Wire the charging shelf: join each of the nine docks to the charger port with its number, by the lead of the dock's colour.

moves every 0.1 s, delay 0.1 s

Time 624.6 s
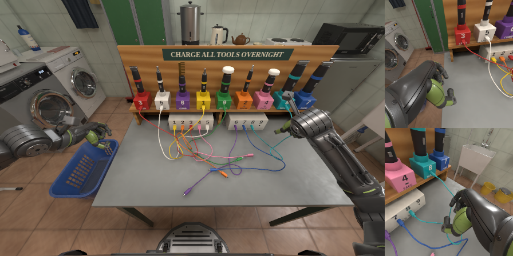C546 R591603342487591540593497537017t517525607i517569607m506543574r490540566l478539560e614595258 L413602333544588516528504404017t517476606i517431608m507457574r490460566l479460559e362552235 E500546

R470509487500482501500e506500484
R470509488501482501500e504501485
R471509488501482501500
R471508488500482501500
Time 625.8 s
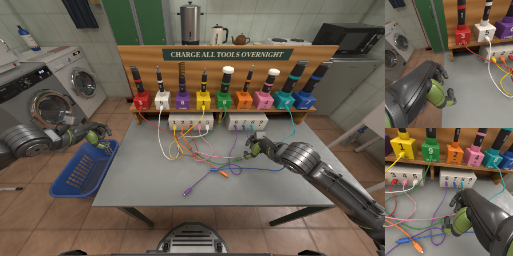C546 R550616326459590517534497594017t517525607i517569607m506543574r490540566l478539560e616598247 L413602333544588516528504404017t517476606i517431608m507457574r490460566l479460559e362552235 E500546

R470509487500482501500
R470511486500483501500
R470516486500485501500
R472520486500488501500
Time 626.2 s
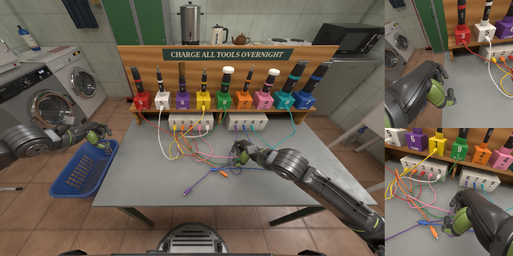C546 R536621320455589506509498600017t517525607i517569607m506543574r490540566l478539560e613601247 L413602333544588516528504404017t517476606i517431608m507457574r490460566l479460559e362552235 E500546

R480520489501493500500
R488516492500497500500
R495508496
R499502499
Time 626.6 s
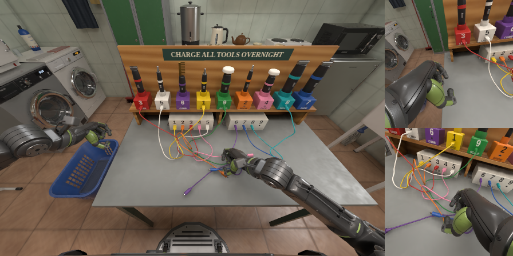C546 R529628316455589503502498600017t517525607i517569607m506543574r490540566l478539560e610605246 L413602333544588516528504404017t517476606i517431608m507457574r490460566l479460559e362552235 E500546

hold
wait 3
R501500501
R502500501
hold
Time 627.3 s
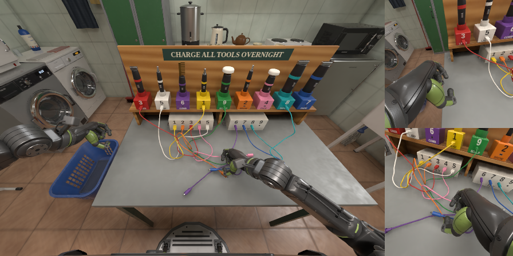C546 R530629317455589503502498600017t517525607i517569607m506543574r490540566l478539560e610605245 L413602333544588516528504404017t517476606i517431608m507457574r490460566l479460559e362552235 E500546

hold
R499500500t500501500i500499500
R493505500501499500500t500503499i500498499
R487511500501497500500t500509497i501492497m500500498r500500498l501501498
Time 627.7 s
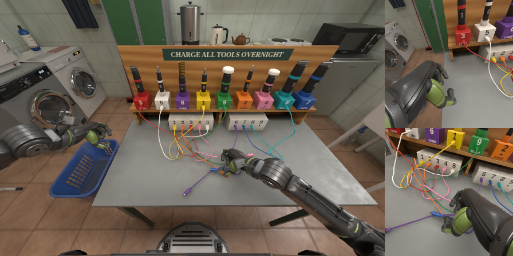C546 R528630317455589503502497600015t517526606i517568607m506543574r490540566l478539560e609607246 L413602333544588516528504404017t517476606i517431608m507457574r490460566l479460559e362552235 E500546

R484515500501497500500t500504499i500496499m500500499r500500499l501500500
R484516500501497500500t501509497i502491497m500500497r500500498l500501498
R488514499t500496502i499503502m500500502r500500502l500500501
R493511499500499500500e496504500
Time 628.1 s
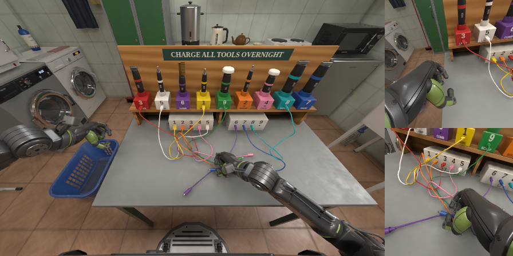C546 R522636317455589502498497600004t518533604i519561605m506543572r490540564l479540558e604612246 L413602333544588516528504404017t517476606i517431608m507457574r490460566l479460559e362552235 E500546

R498510500m500500502r500500502
R500509500
R501506500
hold
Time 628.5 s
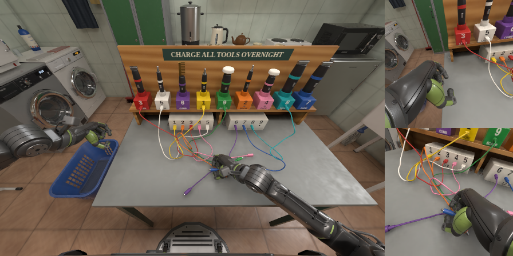C546 R521640317455589502497497600013t517527607i517567608m506543574r490540566l479539559e603612245 L413602333544588516528504404017t517476606i517431608m507457574r490460566l479460559e362552235 E500546

Rm500501500
hold
hold
hold
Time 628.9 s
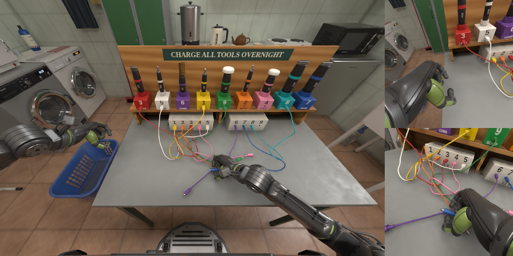C546 R521640317455589502497497600013t517527607i517567608m506544574r490540566l479539559e603612245 L413602333544588516528504404017t517476606i517431608m507457574r490460566l479460559e362552235 E500546

R500500500
Rt500505500i500495500
R501500500
hold
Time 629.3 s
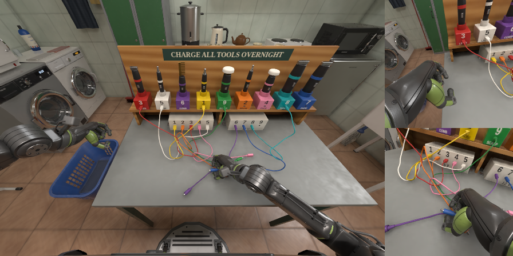C546 R521640317455589502497497600009t517530607i518564608m506544574r490540566l479539559e603612245 L413602333544588516528504404017t517476606i517431608m507457574r490460566l479460559e362552235 E500546

Ri500495500
Rt500498500i501495500
Rt500496500i501495500
Ri501494500
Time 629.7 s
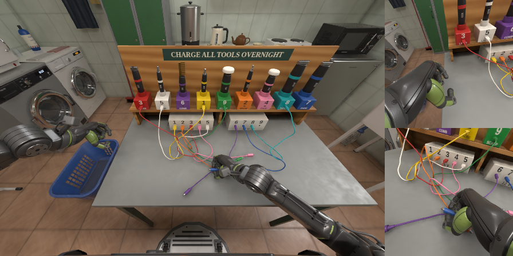C546 R521640317455589502497497600007t517530607i518560608m506544574r490540566l479539559e603612245 L413602333544588516528504404017t517476606i517431608m507457574r490460566l479460559e362552235 E500546

Ri500494500
Ri500494500
Ri501494499
Ri501494499
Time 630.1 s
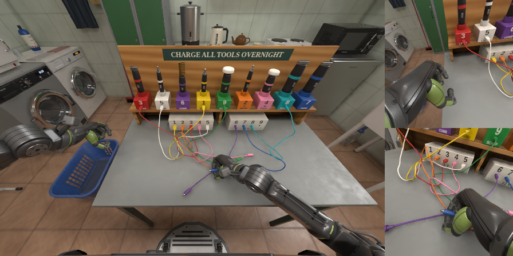C546 R521640317455589502497497600006t517528607i519554609m506544574r490540566l479539559e603612245 L413602333544588516528504404017t517476606i517431608m507457574r490460566l479460559e362552235 E500546

Ri501494498
Rt501510497i502492495m500500499r500500499l500500499
Rt502519492i503485489m500500497r500500497l500500497
Rt503525486i504480483l501500497
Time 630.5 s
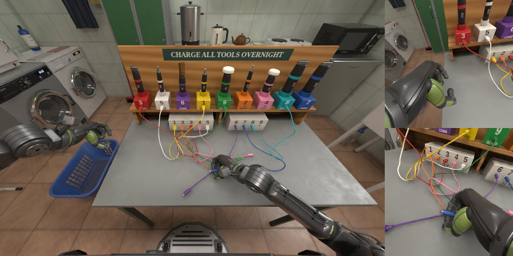C546 R521641317455589502497497600003t517530607i522551608m506544573r490540565l479539558e603612245 L413602333544588516528504404017t517476606i517431608m507457574r490460566l479460559e362552235 E500546

R500500500t503524486m500500497r500500497
Rt503523486i504478482m500500497r500500497l501501498
Rm500500497l501500498
Rm500500497r500500497l500500498
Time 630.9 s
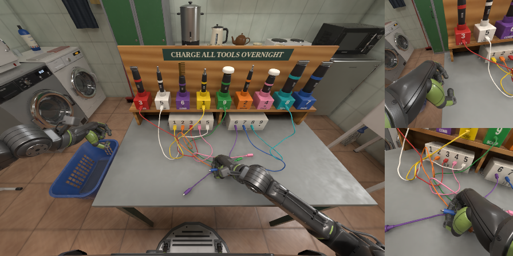C546 R521641317455589502497497600000t517533607i519553609m506544569r490540562l479540555e603612245 L413602333544588516528504404017t517476606i517431608m507457574r490460566l479460559e362552235 E500546

Rt504522485i506476481m500500497r500500497l500500498
hold
R501499500m500500497r500501497l500501498
R501494500500500503500
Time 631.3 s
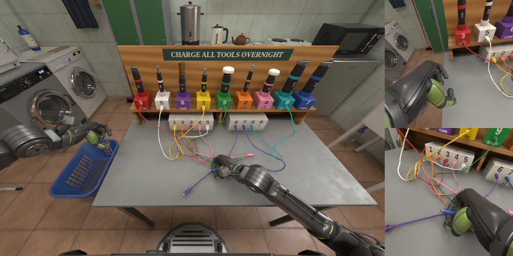C546 R521641317455589502497497600000t517533607i519553609m506544566r490540559l479540553e603612245 L413602333544588516528504404017t517476606i517431608m507457574r490460566l479460559e362552235 E500546

R501487500500500506500
R501481499500500509500t504522485i506476480m500501498r499501499l500501499
R502476499500499510500
R503473500499496510500
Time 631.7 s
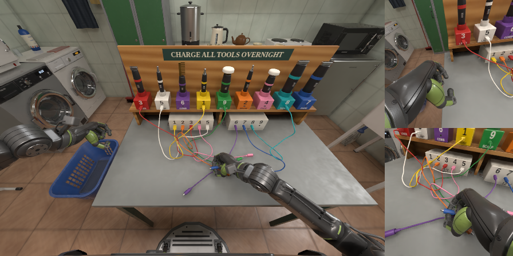C546 R521633317445583501497496600001t517534607i519553609m506545563r490542557l478541552e607609244 L413602333544588516528504404017t517476606i517431608m507457574r490460566l479460559e362552235 E500546

R504473500499492510500r500501499
R506481499499488508500
R507490499499485505500
R507493500499483503500
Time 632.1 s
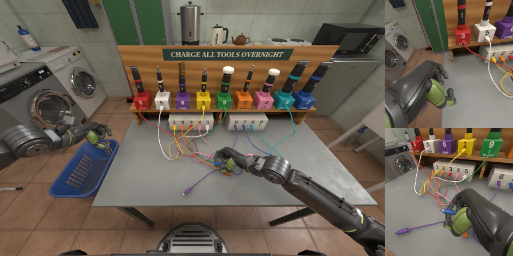C546 R522624316437577490481497598001t517534607i519553609m506545563r490542556l478541551e615598248 L413602333544588516528504404017t517476606i517431608m507457574r490460566l479460559e362552235 E500546

R507494500499483502500
R508495500499484502500
R507495500499483503500
R507495500499483503500
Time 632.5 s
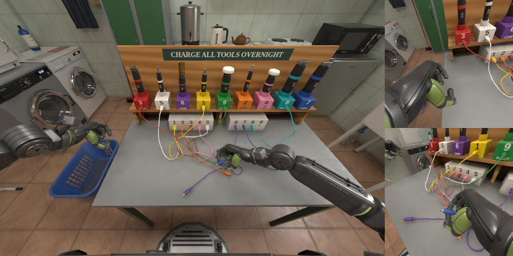C546 R526622316439574473457497590001t517534607i519553609m506545563r490542556l478541551e619591253 L413602333544588516528504404017t517476606i517431608m507457574r490460566l479460559e362552235 E500546

R506494499499483502500
R505494499499484502500
R505495499498486502500
R504497499499489501500
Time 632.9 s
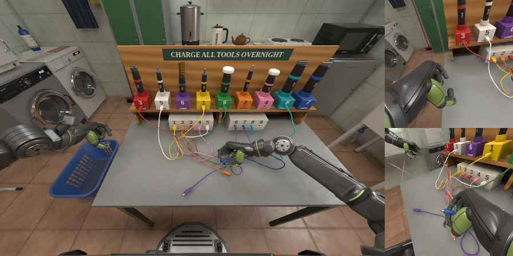C546 R528620315444571457437497578001t517534607i519553609m506545563r490542556l478541551e616592258 L413602333544588516528504404017t517476606i517431608m507457574r490460566l479460559e362552235 E500546

R503497499499492501500
hold
R501499499500499500500
hold
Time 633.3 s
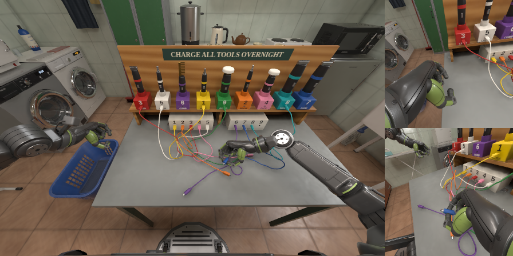C546 R529619314447571453431497573001t517534607i519553609m506545563r490542556l478541551e615593260 L413602333544588516528504404017t517476606i517431608m507457574r490460566l479460559e362552235 E500546

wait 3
R500499499
hold
hold
R507494499498502502500
R515489499495504505500
R523484499492505509500
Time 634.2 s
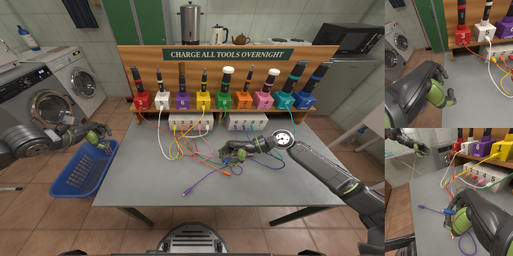C546 R531617314445568452433498574001t517534607i519553609m506545563r490542556l478541551e617592257 L413602333544588516528504404017t517476606i517431608m507457574r490460566l479460559e362552235 E500546

R529479499490506511500
R533477498490507512500
R534476497490508513500
R534476498490508513500
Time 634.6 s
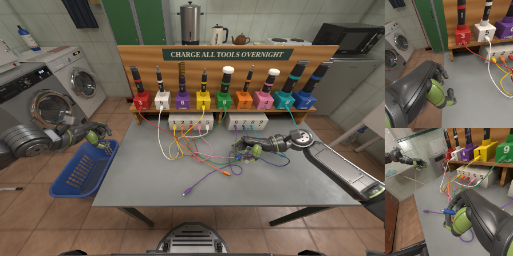C546 R543608314430551451442498581001t517534607i519553609m506545563r490542556l478541551e622586249 L413602333544588516528504404017t517476606i517431608m507457574r490460566l479460559e362552235 E500546

R534477498490508514500e511481481
R537478499491509514500e509484479
R536480501493510512500e504496478
R522488500496507507500e500503486
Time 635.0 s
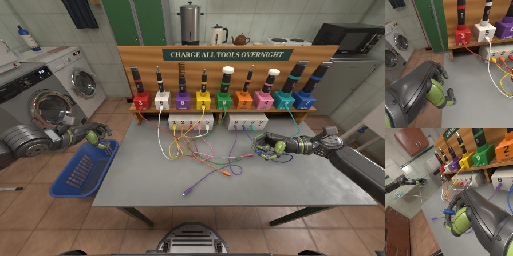C546 R558597314415529456454499589001t517534607i519553609m506545563r490542556l478541551e626580239 L413602333544588516528504404017t517476606i517431608m507457574r490460566l479460559e362553235 E500546

R507496499
R500499500
hold
hold
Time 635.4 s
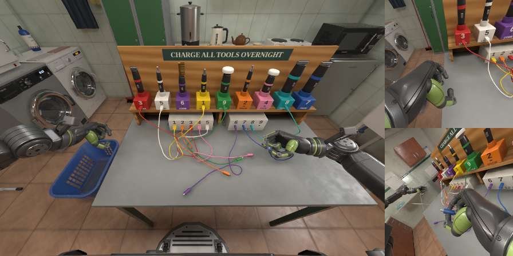C546 R561595314412524459458499591001t517534607i519553609m506545563r490542556l478541551e625581238 L413602333544588516528504404017t517476606i517431608m507457574r490460566l479460559e362552235 E500546

hold
R520494502498507504500e498507489
R540489505497514507500e494517478
R548489506497516507500e489525478
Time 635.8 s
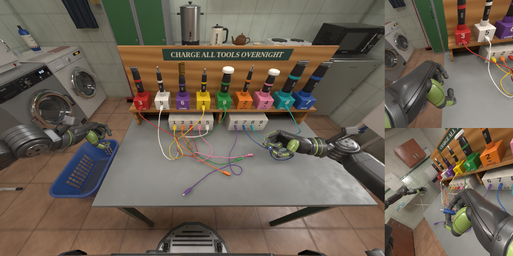C546 R567593315408520465465499593001t517534607i519553609m506545563r490542556l478541551e624584233 L413602333544588516528504404017t517476606i517431608m507457574r490460566l479460559e362552235 E500546

R548490507498517507500e485529483
R547491507498517507500e484528488
R547491507498517506500e488519491
R546490508499517506500e494508492
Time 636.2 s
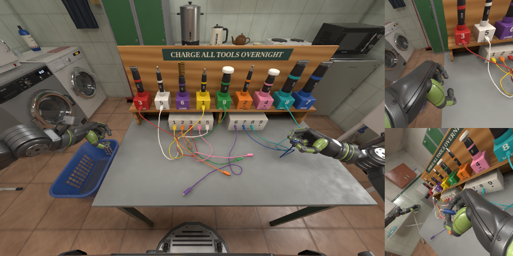C546 R587589319401510490490500599001t517534607i519553609m506545563r490542556l478541551e618595227 L413602333544588516528504404017t517476606i517431608m507457574r490460566l479460559e362552235 E500546

R546490508500518507500e498503493
R545491508500518506500e498502494
R543492508501517505500e499501496
R537494509500517501500
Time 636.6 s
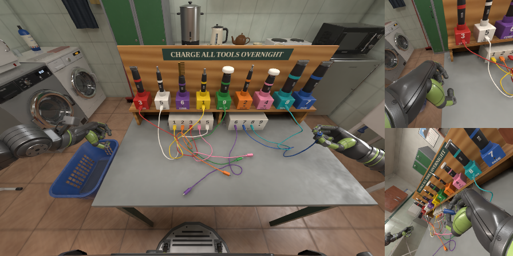C546 R608584324401501517517500599001t517534607i519553609m506545563r490542556l478541551e617596225 L413602333544588516528504404017t517476606i517431608m507457574r490460566l479460559e362552235 E500546

R530497509499517497500
R522498509498517493500
R514502509497515490500
R509503508495514488500
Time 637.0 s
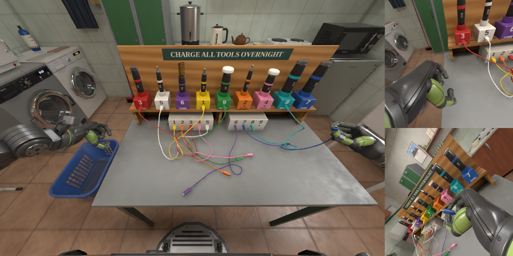C546 R620584329409508541541500591001t517534607i519553609m506545563r490542556l478541551e618594221 L413602333544588516528504404017t517476606i517431608m507457574r490460566l479460559e362552235 E500546

R507504508494513488500
R507504509493513488500
R507504509493513489500
R506505509492513489500
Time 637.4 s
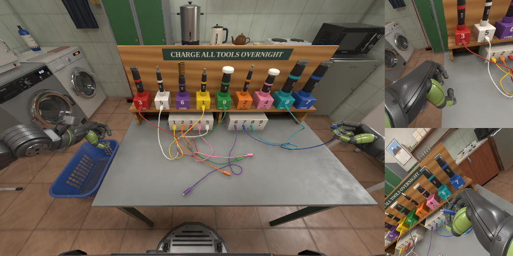C546 R624587333422528556558499581001t517534607i519553609m506545563r490542556l478541551e621586216 L413602333544588516528504404017t517476606i517431608m507457574r490460566l479460559e362552235 E500546

R506504509492513489500
R506504509491513490500e511467499
R505505510491512491500e508477503
R505505510491512491500e505490509
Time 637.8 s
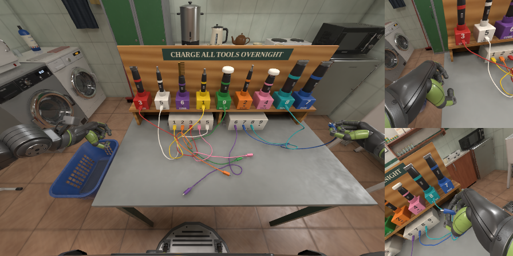C546 R628590337440547565572498569001t517534607i519553609m506545563r490542556l478541551e625574215 L413602333544588516528504404017t517476606i517431608m507457574r490460566l479460559e362552235 E500546

R506505510490513491500e503500513
R506504511489514492500e504498516
R507504511489514492500
R507505511488513492500
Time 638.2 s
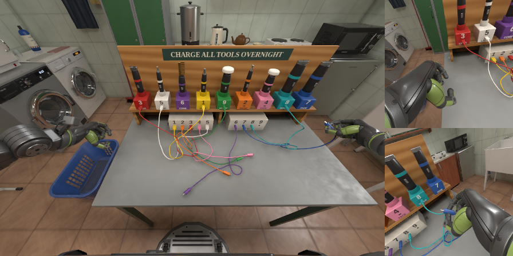C546 R631593342460564566584498554001t517534607i519553609m506545563r490542556l478541551e627572222 L413602333544588516528504404017t517476606i517431608m507457574r490460566l479460559e362552235 E500546

R507505511488513493500
R507505511488513494500
R507505511488513495500
R507505511487513495500
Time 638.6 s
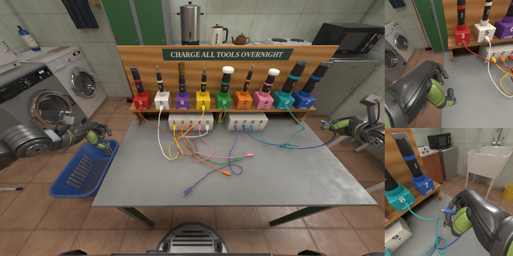C546 R635596346479578559593497537001t517534607i519553609m506545563r490542556l478541551e630559234 L413602333544588516528504404017t517476606i517431608m507457574r490460566l479460559e362552235 E500546

R506505511487513495500
R506506512487513496500
R507506512486513497500
R508506514486513498500
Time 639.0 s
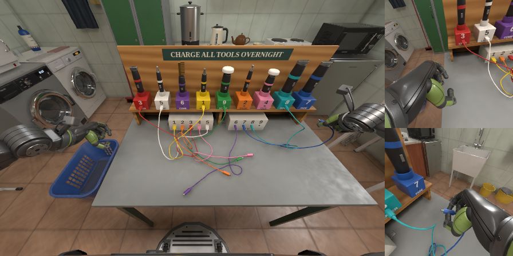C546 R639599351495589545598496519001t517534607i519553609m506545563r490542556l478541551e627542252 L413602333544589516528504404017t517476606i517431608m507457574r490460566l479460559e362552235 E500546

R507506519487512499500
R505505527490509499500
R503504533493506499500e468486553
R501502530497504499500e471491542
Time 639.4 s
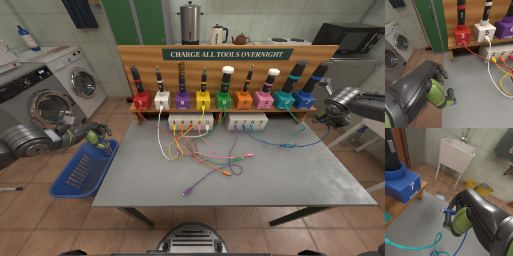C546 R642603360503596529600496503001t517534607i519553609m506545563r490542556l478541551e616533275 L413602333544589516528504404017t517476606i517431608m507457574r490460566l479460559e362552235 E500546

R500499523e480498527
R500499511500500500500
hold
hold
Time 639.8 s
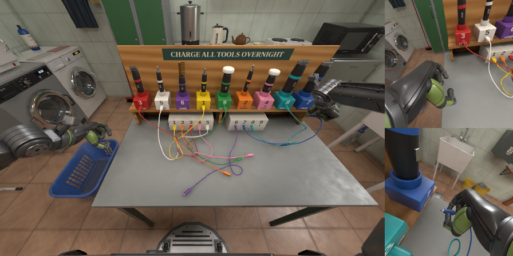C546 R642603369504596527600496501001t517534607i519553609m506545563r490542556l478541551e611532282 L413602333544588516528504404017t517476606i517431608m507457574r490460566l479460559e362552234 E500546

hold
hold
hold
hold
